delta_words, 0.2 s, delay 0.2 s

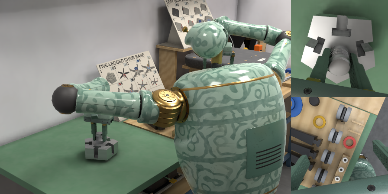R 342 484 1855, 2 97 23, 99 0 -11, 110. L -182 682 1491, 0 100 1, -95 0 31, 31. Base. Camera 758, 0 32 95, 100 0 0

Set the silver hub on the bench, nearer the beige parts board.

R right 0 L down 10 tipaway 0 close 31 B500500500
